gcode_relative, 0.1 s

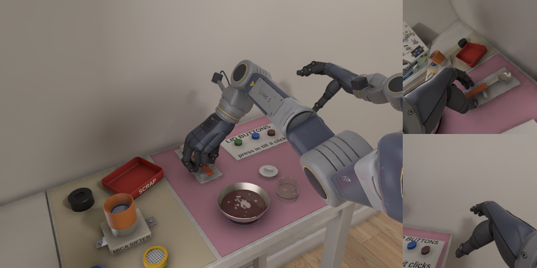R 540 -310 936, 72 19 -67, 67 -41 61, 96, tips 15 -12 123, 21 106 124, 4 106 125, -13 107 122, -28 104 102. L 608 28 850, 11 -2 -99, -27 -96 -1, 32, tips 15 -23 125, 24 -70 125, 6 -71 125, -10 -40 66, -21 -39 59. Base. Camera 87 460 1358, 65 -54 -53, -67 -73 -7

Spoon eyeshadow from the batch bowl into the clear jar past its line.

T2 G91 G1 X0.0 Y0.0 Z0.0 A0.0 B0.0 C0.0 S32.6
